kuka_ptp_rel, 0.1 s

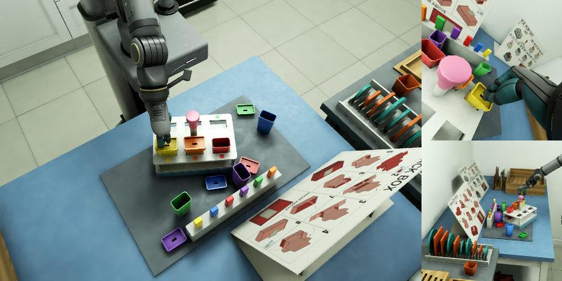R joints 19 4 1 124 -26 17 34, 460 -135 152, 0 0 -100, 87 -48 0, 0, tips 12 33 105, 17 40 105, 3 41 105. Torso joints 545. Base. Camera 817 -258 785, -40 29 -87, 56 83 2

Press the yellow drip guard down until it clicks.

; hold
